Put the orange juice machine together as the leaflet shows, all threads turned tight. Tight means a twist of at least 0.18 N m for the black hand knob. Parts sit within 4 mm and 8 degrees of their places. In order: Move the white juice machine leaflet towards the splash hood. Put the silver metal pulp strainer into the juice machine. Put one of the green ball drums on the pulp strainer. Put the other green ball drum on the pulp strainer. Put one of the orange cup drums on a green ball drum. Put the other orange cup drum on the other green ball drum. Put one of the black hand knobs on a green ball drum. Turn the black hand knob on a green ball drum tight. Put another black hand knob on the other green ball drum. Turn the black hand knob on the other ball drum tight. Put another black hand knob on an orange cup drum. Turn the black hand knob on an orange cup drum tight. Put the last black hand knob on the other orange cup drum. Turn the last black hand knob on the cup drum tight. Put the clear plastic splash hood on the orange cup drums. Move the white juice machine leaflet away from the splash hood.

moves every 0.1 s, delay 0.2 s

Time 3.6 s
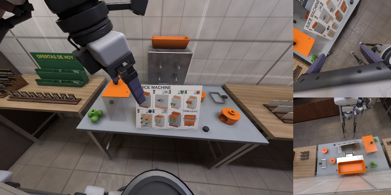C541 R485535302525595521564500423110e419542251

hold
R500498500
R500492500e500492500
R500484500e500484500
R500477500e500478500
R500473500e501475501
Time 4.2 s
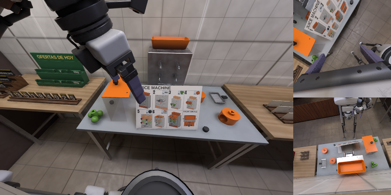C541 R485534302525595521564500423110e419542251

R500473500e501475501
R500477500e500477500
R500479500e500478499
R500479500e500478500
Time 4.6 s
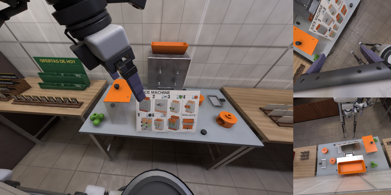C541 R485533302525595521564500423110e419542251

R500479500e500478500
R500478500e500478500
R500479500e500479500
R500484500e499482499
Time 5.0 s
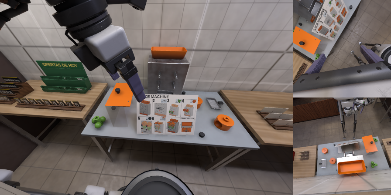C541 R485533302525595521564500423110e419542251

R500492500e498489499
hold
hold
hold
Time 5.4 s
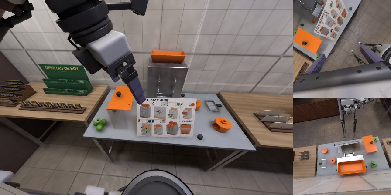C541 R485535302525595521564500423110e419542251

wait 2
R501499500
R503500501500500499500
R508500502500501497500
R513501503499502496500
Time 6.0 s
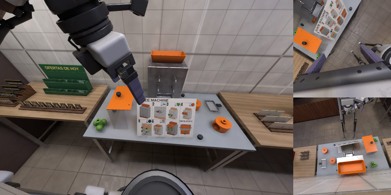C541 R485535302525595521564500424110e419542251

R518501504498502494500
R524501505498502492500e502498507
R529501505498503490500e502498508
R533500504497503489500e502498511
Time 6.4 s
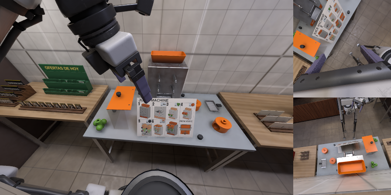C541 R490535303530593519563496422110e419542254

R538499503495503487500e503498515
R543498503494503485500e503499516
R546497502493502484500e504499518
R549494500491502482500e505498519
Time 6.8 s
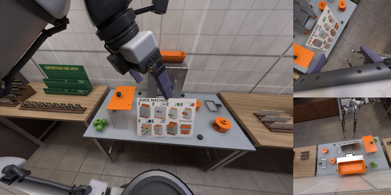C541 R506535305547587512557480420110e421541260

R552492498489502481500e505499521
R553490497487501480500e506499522
R554487496485500480500e507499523
R555484495482498479500e509499524
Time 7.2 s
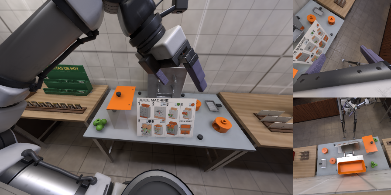C541 R526533305568573499547456423110e423540268

R555482496479497479500e510499525
R554480498477496479500e511499526
R552479500475495480500e513499527
R551479503472493481500e514499527
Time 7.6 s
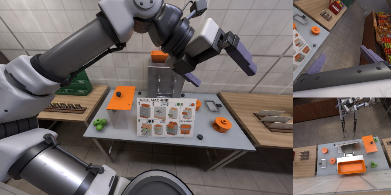C541 R549526304586549485531426440110e427539279

R549480508470492482500e515499526
R547483514468490483500e517498526
R544488520467488485500
R542494525465486488500
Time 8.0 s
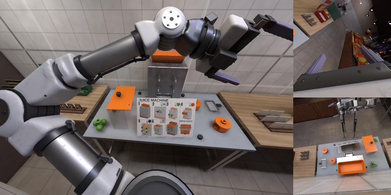C541 R567519305596521480515405472110e432538287

R540503529464485490500
R537512533464483492500
R534522535464481494500
R530532538464480497500
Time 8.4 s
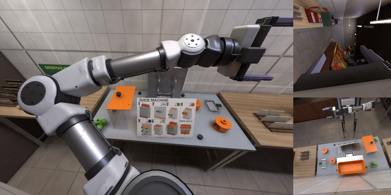C541 R587517316600495497496404528110e443537301

R525541539465478500500e527497521
R519548541467475502500e528496520
R512554542469473505500e529497520
R504557544472472508500e529498519
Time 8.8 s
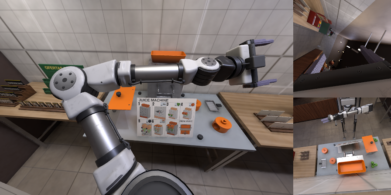C541 R597528330597495523481425563110e451536307

R496559545474471513500e530500518
R490557541476472517500e531501517
R486551533478476521500e530501515
R484545522479482523500e528503514
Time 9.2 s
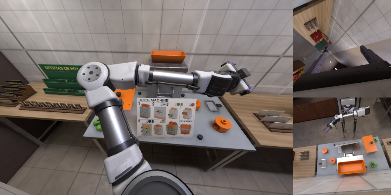C541 R599554350577526559457454577110e466537317

R485540511479488523500e526503512
R486536501478493523500e524504511
R488531491478498523500e524504510
R489525482477502521500
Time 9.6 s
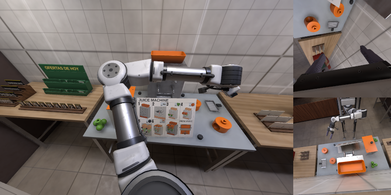C541 R594571357551560561451462578110e474538322

R490520476477505520500
R491515471476508518500
R493510467476510516500e521504506
R494505466477512514500e520503505
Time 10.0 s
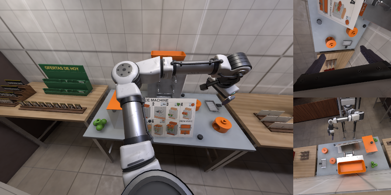C541 R589582351529589536463475589110e483540325

R494499466478513512500e519503504
R495495467479514510500e518504504
R495492469480514508500e516503503
R496490472481514506500e515503503
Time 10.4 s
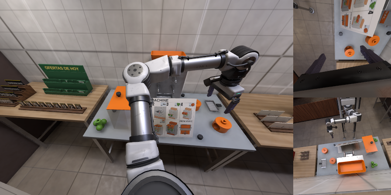C541 R586584337512599502481501598110e491542328

R496489475482513505500e514503502
R496488478484512504500e512503502
R496488481486511502500e511503502
R497488484487510501500e509502501
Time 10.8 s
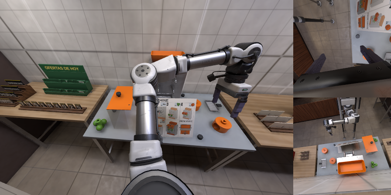C541 R584580324499595470502530595110e498543329

R497489487489508501500e508502501
R498491491492507501500e508502501
R498493493494505501500e506502501
R499496495496503500500e503500500
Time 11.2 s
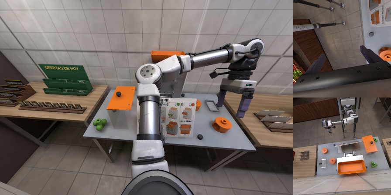C541 R583575318493589455513546588110e501544329

hold
hold
R500500500500500500500
hold
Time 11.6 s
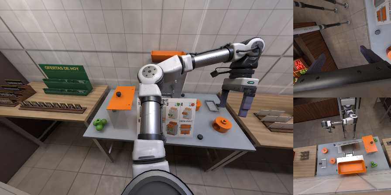C541 R583573316491587451517550585110e502544329

hold
B501502501
B503507506
B506516514
B509525521
B512532527
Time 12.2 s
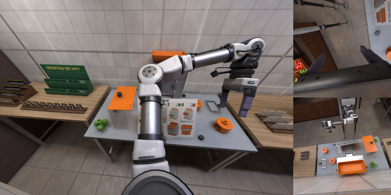C541 R583573316490587451517550585110e502544330

B514536530
B514539533
B514539532
B513536530
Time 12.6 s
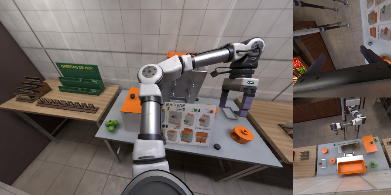C541 R583573316491587451517550585110e505544328

B511531526
B509524521
B506515514
hold
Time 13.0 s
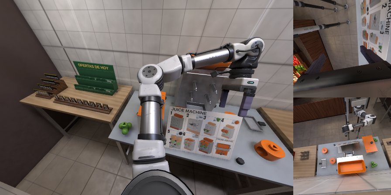C541 R583573316491587451517550585110e505544328

hold
hold
R503508508500500500460 B500501501
R505517518500500500460
